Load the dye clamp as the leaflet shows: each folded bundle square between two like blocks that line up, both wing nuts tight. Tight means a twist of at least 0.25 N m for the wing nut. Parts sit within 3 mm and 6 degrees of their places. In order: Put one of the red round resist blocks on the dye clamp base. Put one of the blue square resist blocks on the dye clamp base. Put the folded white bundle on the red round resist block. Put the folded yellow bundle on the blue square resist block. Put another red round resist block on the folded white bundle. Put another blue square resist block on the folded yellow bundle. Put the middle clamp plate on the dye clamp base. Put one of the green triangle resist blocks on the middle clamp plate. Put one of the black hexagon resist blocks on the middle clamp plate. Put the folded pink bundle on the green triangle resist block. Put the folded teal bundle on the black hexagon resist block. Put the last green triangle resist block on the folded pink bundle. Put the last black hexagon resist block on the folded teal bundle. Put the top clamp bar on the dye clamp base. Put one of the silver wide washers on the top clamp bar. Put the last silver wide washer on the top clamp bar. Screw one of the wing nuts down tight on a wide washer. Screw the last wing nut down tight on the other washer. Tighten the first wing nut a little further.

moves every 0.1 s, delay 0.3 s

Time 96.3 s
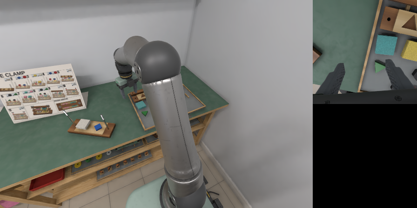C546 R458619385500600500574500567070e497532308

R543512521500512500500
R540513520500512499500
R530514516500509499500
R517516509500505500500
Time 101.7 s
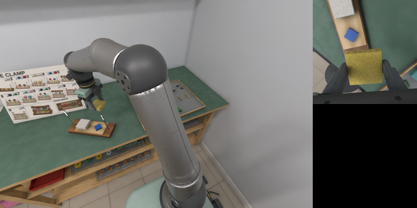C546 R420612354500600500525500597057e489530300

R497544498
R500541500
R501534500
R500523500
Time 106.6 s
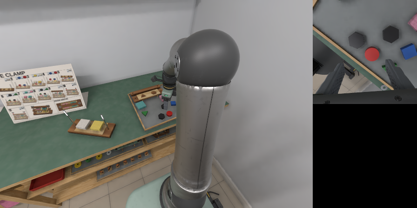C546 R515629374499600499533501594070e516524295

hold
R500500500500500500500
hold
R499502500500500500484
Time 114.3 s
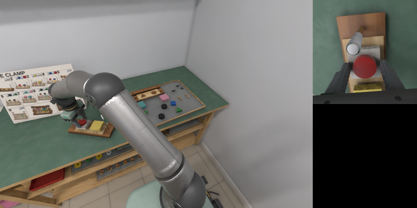C546 R390643352500600500515500599052e463550310

R500475500
R500462500
R501453501
R508451503
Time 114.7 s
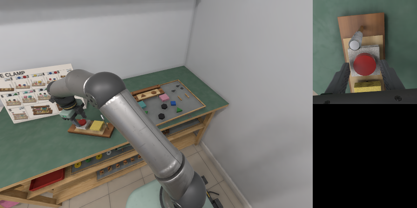C546 R391641352500600500515500599052e464550309

R518455506500499499500
R532469511
R543485516500498500500
R549495518
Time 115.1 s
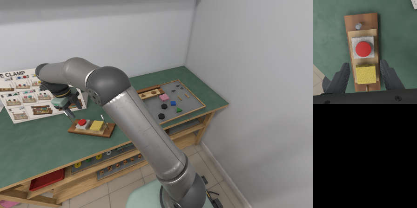C546 R393619353499600500515500599052e468545307

R550499517500498500500
R551500518500498500500
R551501518500498499500
R550503518500498499500
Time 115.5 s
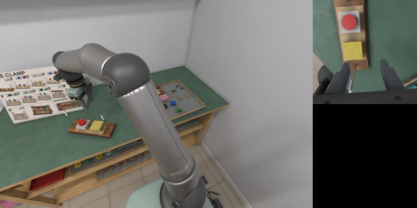C546 R412613359499600500512500599052e481536305

R550504518500498500500
R550504518500498500500
R550505517500498500500
R550508517499498499500
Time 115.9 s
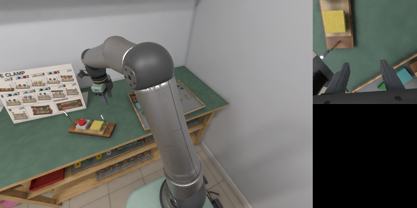C546 R435613367500600500509500600052e493530303

R550508518500498499500
R549509518500498500500
R549509517500498500500
R549510518500498500500
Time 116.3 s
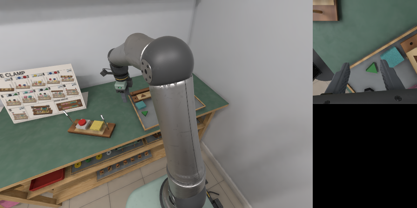C546 R458616375500600500505500600052e501528302

R550509517500498499500
R550509518500498499500
R549509518500498500500
R549510518500498500500
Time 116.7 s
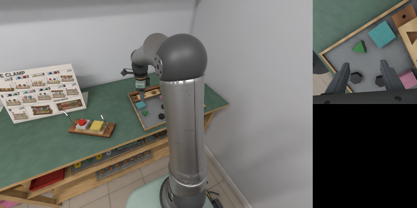C546 R477620382499600500503500600052e508527304

R550509517
R550509518501498500500
R549510518
R547510517500498500500e511509516
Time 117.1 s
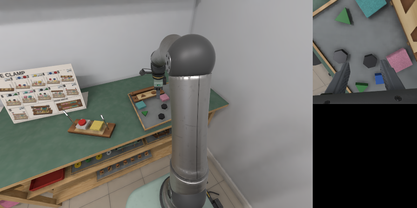C546 R502625390500600499499500600052e513529308

R543510515
R529512510500499499500
R515515505
R504510502
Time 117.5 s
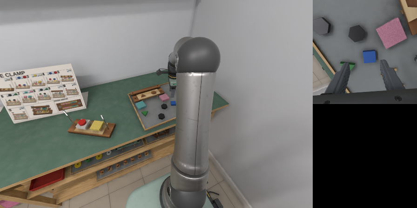C546 R524629398500600500496500600052e520532315

hold
R500500500
hold
R500502500500500500496
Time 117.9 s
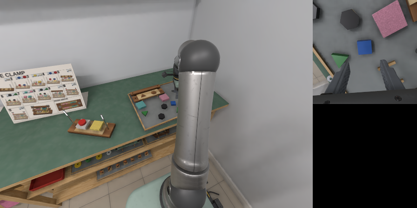C546 R530634400500600500496500600052e522535319

R497511500
R494523500
R493533500
R494537499
R496532500
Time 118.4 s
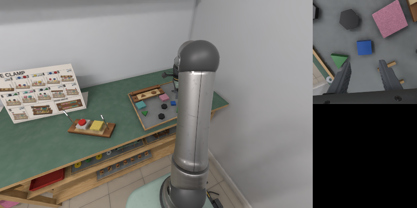C546 R530634400500600500496500600048e522535320

R499523500
R500512500
hold
hold
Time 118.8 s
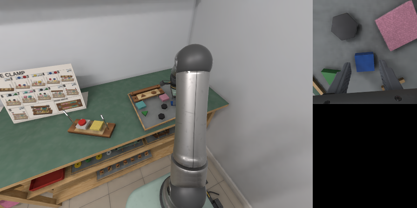C546 R527649400500600499496501600048e521540326

hold
R500500500500500500476
hold
hold
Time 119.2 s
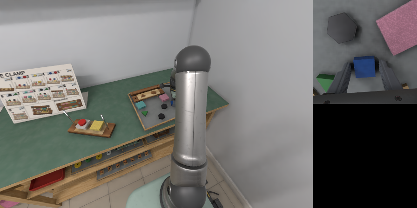C546 R527654400500600500496500600048e522541328

hold
R500498500
R500491500
R500482500
R500475500
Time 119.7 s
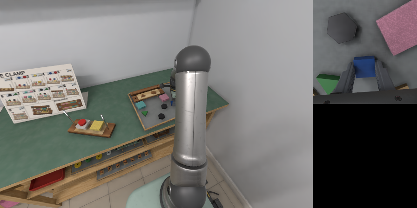C546 R527654400500600500496500600033e522541328

R500472500
R500476500
R500483500
R500492500
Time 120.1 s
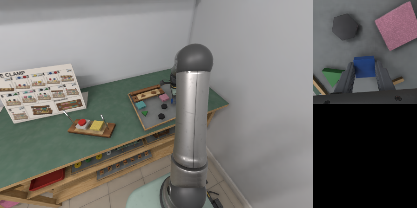C546 R527646400500600500496500600033e521538324

hold
R500500500
hold
R499499499
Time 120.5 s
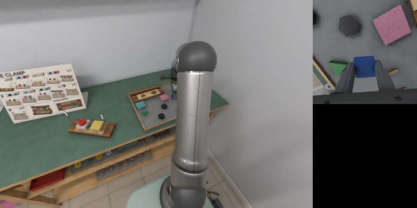C546 R527639400500600500496500600033e521536321

R490497495500498500500
R478493490500496500500
R466489485500495500500
R459487481500494500500
R454486479500493500500
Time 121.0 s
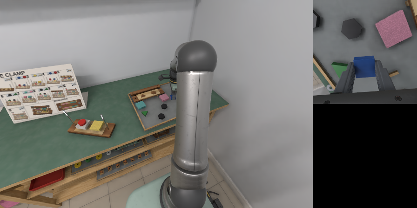C546 R525638399500600500494500600033e521535320

R453486478500493501500
R453486478500493501500
R453485479500493500500
R453485479499493500500
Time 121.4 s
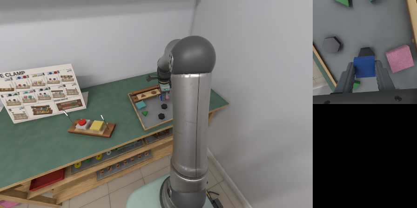C546 R505632390500600500484500599033e516531312

R454485479499493500500
R453486478500493500500
R452486478500493500500
R453486479500493500500
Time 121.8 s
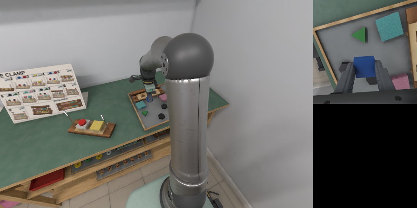C546 R484625380500600500473500596033e511527304

R453485479500493501500
R453485478500493501500
R453486479500493500500
R453489479499493500500
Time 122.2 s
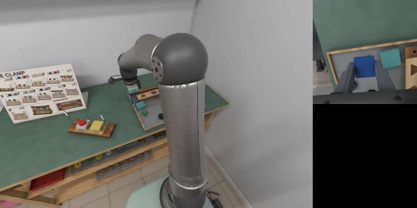C546 R465620372500600500464500593033e506526299

R452491478499493500500
R452494478500493500500
R452497478500493501500
R453502478500493501500
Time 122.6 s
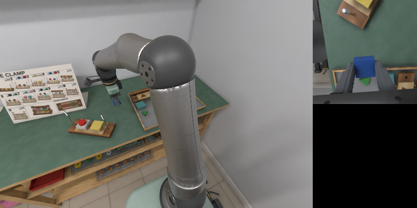C546 R441613361500600500453500588033e501526298

R456509480500494500500
R466523485500495500500
R478536491500497501500
R490541496e485509506
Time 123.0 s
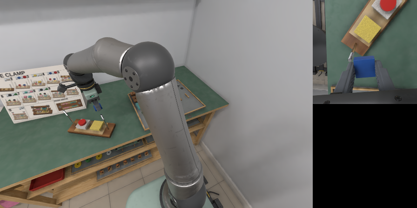C546 R420613352500600500444500583033e492529300

R497541498
R500533499
R501524501
R500512501
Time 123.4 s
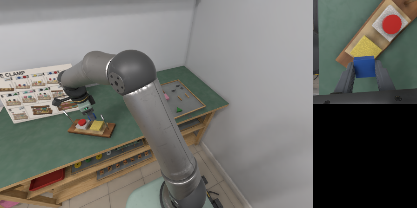C546 R412628348500600500441500580033e484534304

hold
hold
hold
R500500500500499500500
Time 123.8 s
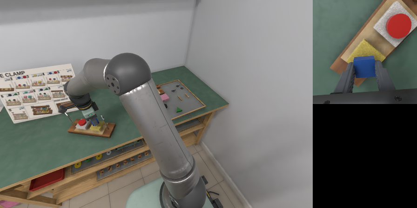C546 R412637348500600500441500581033e481537307

R500503500500500500500
R499510500
R499513501500501500500
R499512501
R500509500
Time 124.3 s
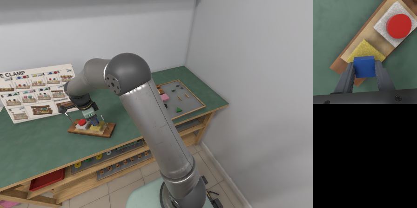C546 R412638348499600500441500580033e481537307

hold
hold
hold
R500500500500500500515
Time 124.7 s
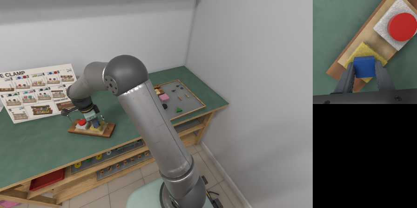C546 R411643348500600500441500581033e479539308

R500500500500500500513
hold
hold
R500498500
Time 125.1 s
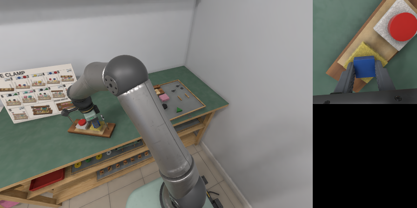C546 R411643348500600500441500581046e479539308

R500488500
R500475500
R500462500
R501453501
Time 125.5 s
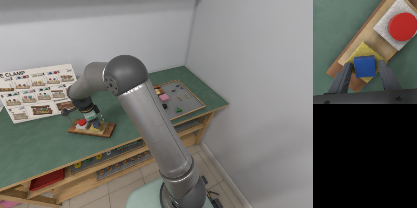C546 R412642348500600500441500581046e479539308

R506450506
R512454513500501500500
R523470524500502500500
R532486534500503499500
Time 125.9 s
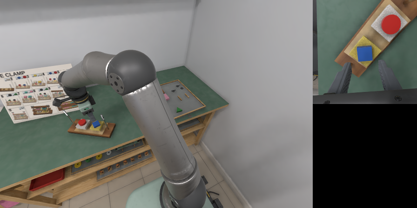C546 R412624349499600500441500581046e484535304

R536495538500503499500
R537500538500503500500
R538502539500503500500
R538503539500503500500
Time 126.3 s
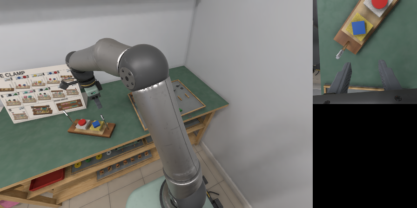C546 R423612361500600500444500583046e490532304

R538504538500503500500
R537504538500503500500
R537504539500503500500
R537504539500503500500
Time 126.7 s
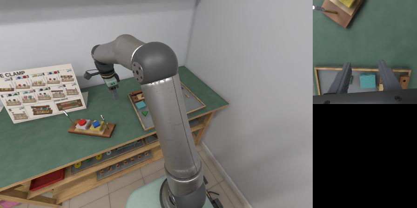C546 R440613378499600500448500585046e496532309

R537504538501503500500
R537504538501503500500
R537503538500503499500
R537504539500503499500
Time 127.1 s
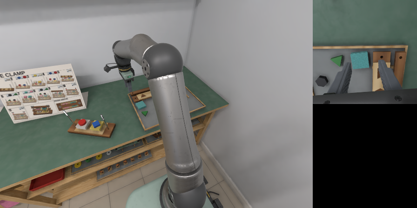C546 R457615395499600500452500588046e500536317

R535504537500503500500
R533505534
R523510523501502500500
R511514512
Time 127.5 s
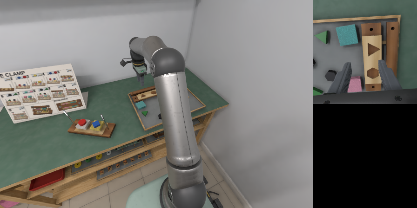C546 R472616410500600500455500590046e504542327

R503509504
hold
hold
hold
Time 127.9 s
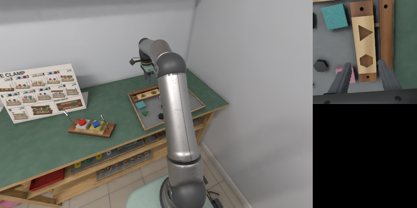C546 R482621421500600500458500591046e507548334

R500511500500500500516
R500524500
R500536501
R500543501
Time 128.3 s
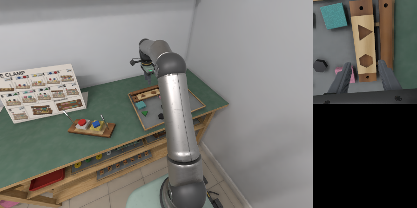C546 R483622421500600501458499591046e507548334

R500545500
R500540500
R500531500500500500500
R500521500
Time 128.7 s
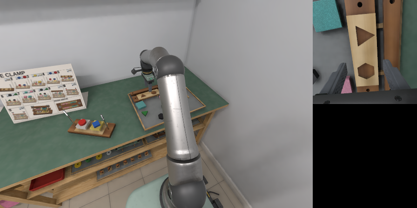C546 R483639421500600500458500591062e507552337

R500511500
hold
hold
hold
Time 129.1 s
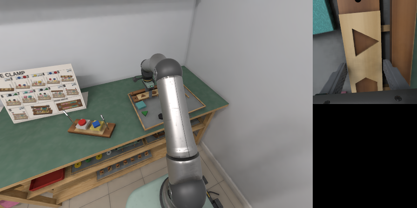C546 R483651421500600500458500591062e507556341

R500500500500500500486
hold
hold
hold
R500495500
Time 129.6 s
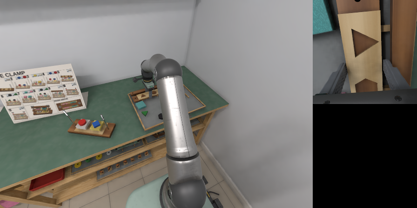C546 R483651421500600500458500591057e507556341

R500487500
R500478500
R500472500
R500473500
R500478500
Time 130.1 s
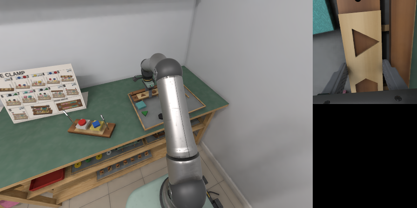C546 R483649421500600500458500591058e507556341

R500487500
hold
hold
hold
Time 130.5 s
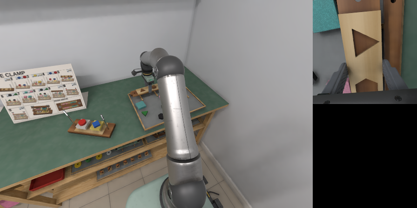C546 R483637421500600500458500591058e507552338

R492494493500501500500
R483487485500503500500
R474479477500505500500e486483481
R469476472499506500500
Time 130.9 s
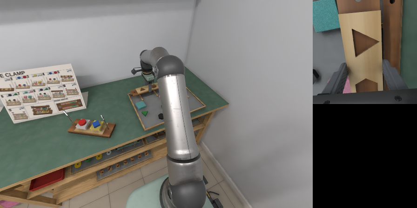C546 R483636421500600500458500591058e507552338

R466474469500507500500
R465474469500507500500
R464475468499507500500
R463477468499508500500
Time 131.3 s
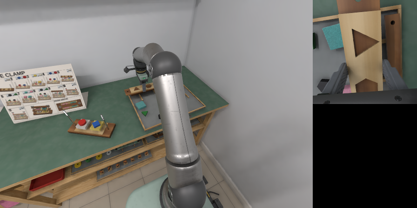C546 R472628412500600500465500593058e502545330

R463480467500508500500
R462483466500507500500
R461487466500507500500
R461490465500508500500
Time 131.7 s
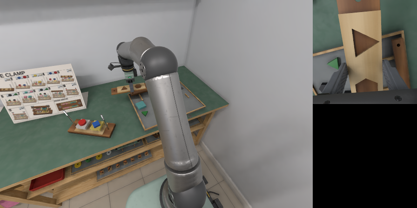C546 R456617398500600500476500597058e497538320

R460493465499508500500
R460496465499508500500
R460497465500508500500
R460496464500508500500
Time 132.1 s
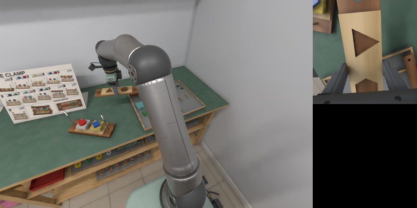C546 R438611382500600501488499599058e492535311

R460497464500508500500
R460498465500508501500
R462500466500508501500
R467505470499507500500
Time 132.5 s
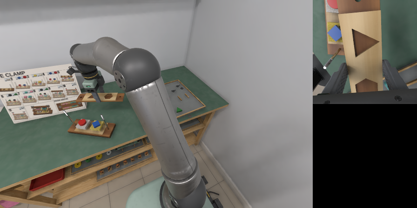C546 R420609367500600500501500600058e485535306

R478511481499504500500
R491516492
R498511498
hold
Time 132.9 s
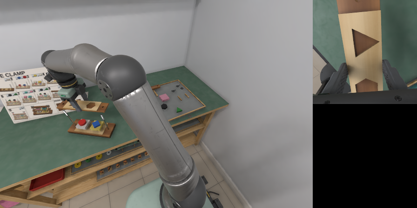C546 R403610352500600500513500599058e478537302

R500500500
hold
hold
hold
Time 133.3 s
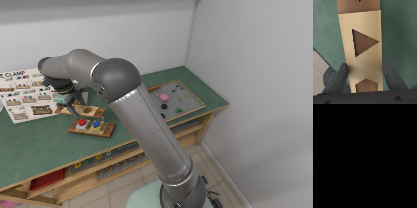C546 R401614350500600499514501599058e476538302

R500503501501501500500
R499506502
R499507501
R500507501
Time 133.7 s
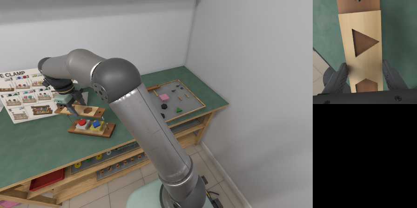C546 R401615350500600500514500599058e476538302

R501507500
R500506500
R500503500
hold
